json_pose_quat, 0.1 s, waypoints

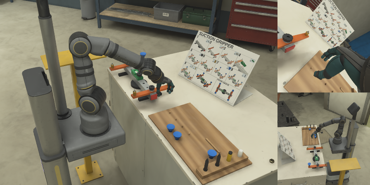R 419 -18 1041, 1 0 -100, 100 10 1, 46, tips 13 10 104, 20 68 105, 5 69 105. Base. Camera -215 -1050 1885, 35 74 -57, 90 -43 1
{"arm": {"position": [0.419, -0.018, 1.041], "rotation": [0.001, 0.672, 0.741, 0.003], "gripper": 0.046, "thumb": [0.013, 0.010, 0.104], "index": [0.020, 0.068, 0.105], "middle": [0.005, 0.069, 0.105]}, "base": [0.000, 0.000, 0.000]}

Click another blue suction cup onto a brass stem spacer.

{"arm": {"position": [0.396, -0.104, 1.028], "rotation": [-0.002, 0.704, 0.710, 0.002], "gripper": 0.045, "index": [0.021, 0.067, 0.105], "middle": [0.005, 0.069, 0.106]}, "base": [0.001, 0.000, 0.000]}
